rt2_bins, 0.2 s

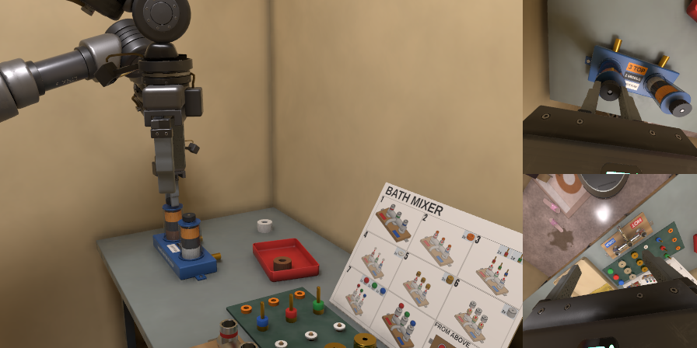R 525 -50 427, 0 0 -100, 0 100 0, 110. L 412 662 150, 0 0 -100, 48 -88 0, 33. Base. Camera 630 -770 623, 2 96 -27, 100 -3 -2

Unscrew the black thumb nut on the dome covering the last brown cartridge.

0 128 128 128 128 128 128 0 128 128 128 128 128 213 193 128 128 128
